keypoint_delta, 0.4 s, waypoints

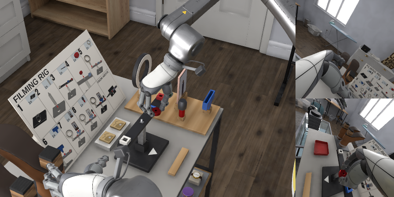R 25 882 976, 1 100 0, -91 1 -42, 21, tips 15 31 134, 26 67 136, 7 69 135, -11 47 60. L -158 742 639, -15 43 89, 97 -12 22, 104, tips 9 10 133, 25 -112 135, 6 -113 135, -11 -113 131. Base. Camera 1072, 0 65 76, 100 0 0

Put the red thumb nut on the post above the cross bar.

R459508500484500495512499507t501521493i498487496m500491497r500499500 L500500500500500500500500500t500500500m500500500 B500500500
